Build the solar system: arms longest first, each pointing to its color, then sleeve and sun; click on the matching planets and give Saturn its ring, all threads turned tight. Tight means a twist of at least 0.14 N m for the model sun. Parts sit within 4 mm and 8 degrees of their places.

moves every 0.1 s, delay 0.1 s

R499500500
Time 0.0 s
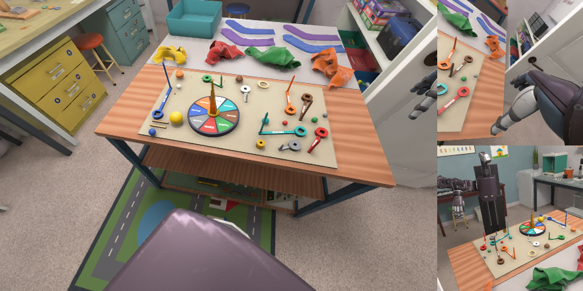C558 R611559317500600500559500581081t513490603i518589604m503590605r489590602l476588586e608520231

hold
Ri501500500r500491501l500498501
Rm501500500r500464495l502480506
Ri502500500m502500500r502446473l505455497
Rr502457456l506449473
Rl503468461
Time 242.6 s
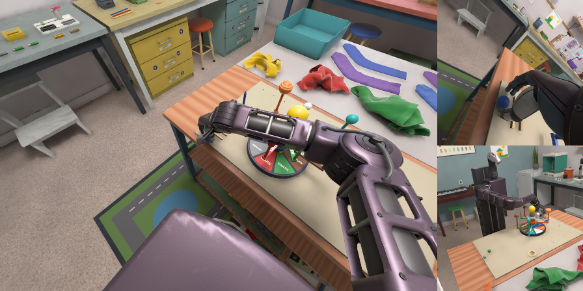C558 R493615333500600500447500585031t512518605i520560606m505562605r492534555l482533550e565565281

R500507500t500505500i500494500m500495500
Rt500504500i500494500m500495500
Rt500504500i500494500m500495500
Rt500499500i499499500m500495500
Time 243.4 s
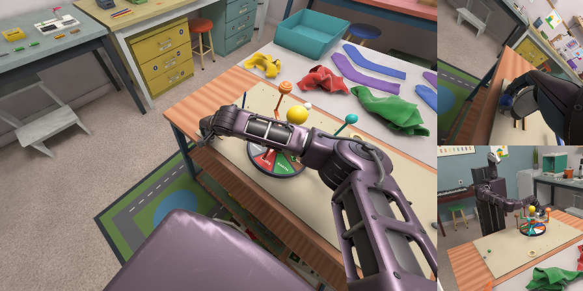C558 R493616333500600500448500585020t512522604i520554606m505555605r492534554l482533549e564567281

Rt502516496i499491497m500493498
R500497500i498490497r500500498l501501498e501499500
R501486501r500500498e502496501
R507472504500503500500i498491497r500500498l500500498
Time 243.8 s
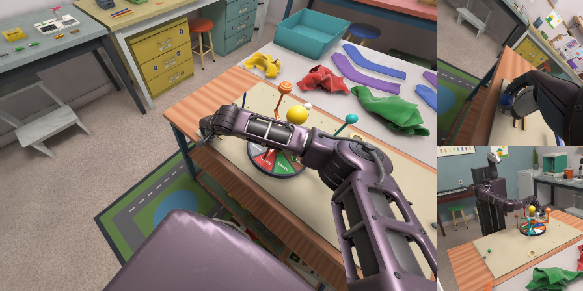C558 R493614333500600500448500585019t512522605i520554606m506555605r492534551l483534547e565567281

R517461510500507500500
R525456514500509500500t502516495r500500498l500500498
R528454517500510500500e512465501
R529454517500511499500e512453500
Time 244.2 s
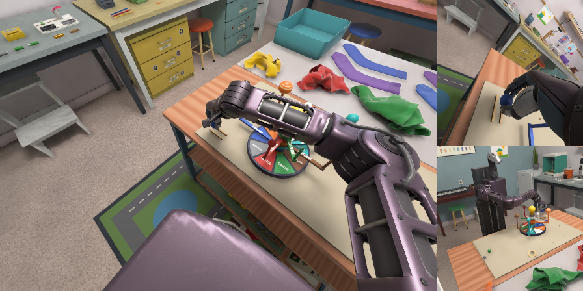C558 R502597338499600500457500590019t512523604i520554606m506555605r492534549l482534545e569557281

R530453518500512499500r499501498l500501499
R532456519500512500500e509459496
R534460520500511500500e507458494
R533468520500510500500e505464494
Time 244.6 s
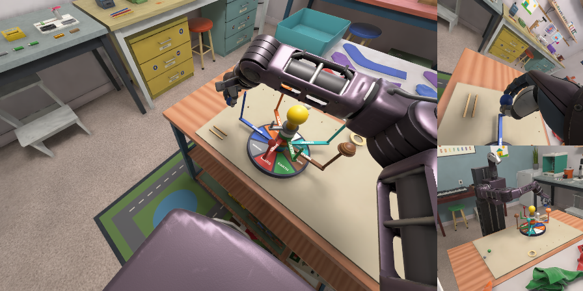C558 R515579346500600500473500596019t512523604i520554606m506555605r491535547l482535544e573540280

R527480517500507500500
R519489512500504500500
R509498505500502499500
hold
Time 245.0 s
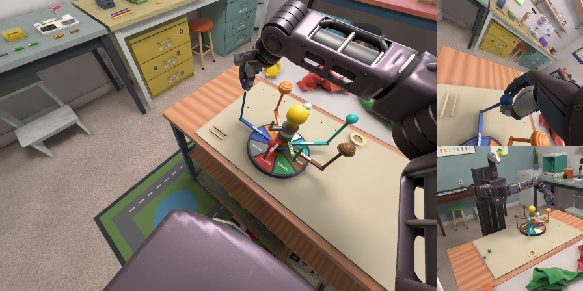C558 R523573351500600499480501598019t512523604i520554606m506555605r491535547l482535544e574535279

hold
R498501499501500500500
hold
hold
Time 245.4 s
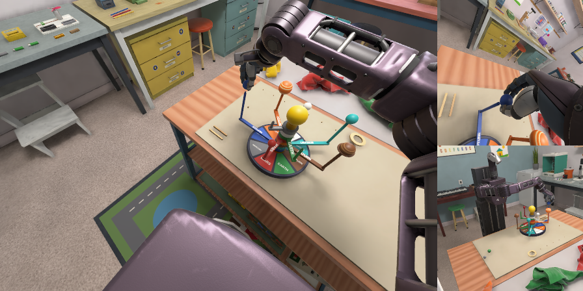C558 R523573351500600500480500598019t512523604i520554606m506555605r491535547l482535544e574535279

R499506500
R499512501
R499514501
R499512500
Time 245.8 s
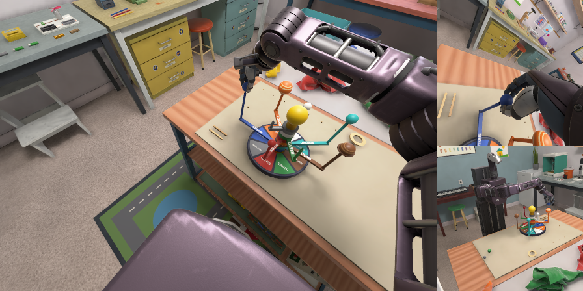C558 R523577352500600500480500598019t512523604i520554606m506555605r491535547l482535544e574537279

R499507499
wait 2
Rt501512497i499493498m499495498r500501500l500500499
Rt500504499i500498499m500498499l500500499
Rt500499500i500501500m500501500r500499500l500500501
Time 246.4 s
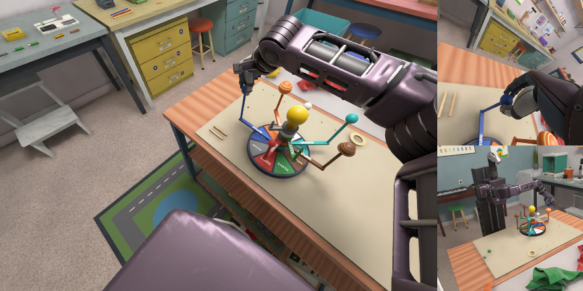C558 R523578352500600500480500598021t512522604i521555606m505556605r491535547l482535543e574538279

Rt500497500i500503500m501503500r500499500l500500501
Rt500495500i499505500m500505500
Rt500494500i499507500m500506500r500500503l501499502
Rt500497500i500504500m500503500l500499503
Rr500501504l500500503
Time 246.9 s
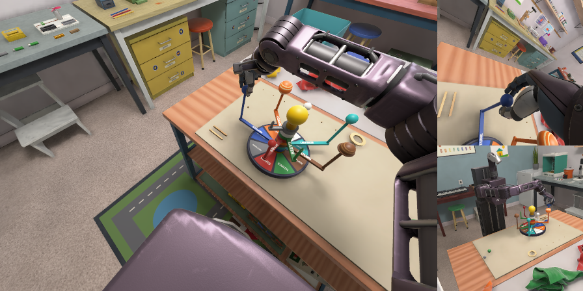C558 R523578352500600500480500598032t512517604i520561606m505561605r491534549l482534545e574538279

R499500500t501501500r500500504l500499503
R499495500r500499504
R499490499t500505500i500494500m500495500r500499504l501499503
R499488499t500505500r500500502
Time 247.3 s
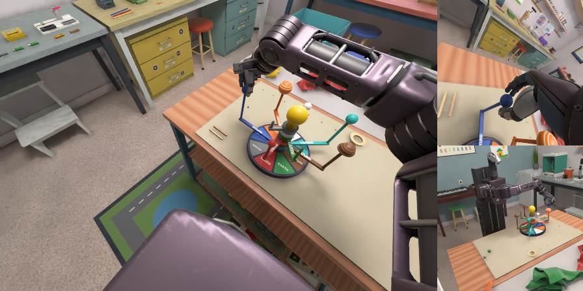C558 R523577352500600500480500598032t513517604i520561606m506561605r492534554l482533548e574537279

R499490499i500493500m500495500
Rt500504500i500493500m500495500
Rt500504500i500493500m500495500
Rt500504500i500494500m500495500
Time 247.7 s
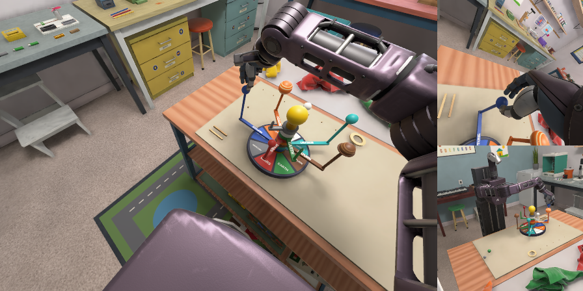C558 R523574352500600500480500598018t513523604i520553606m506555605r492534555l482533550e574536279

R499502500t500504500m500494500
Rt500504500
R499502500t500505500
R499505499t500501500i499499500
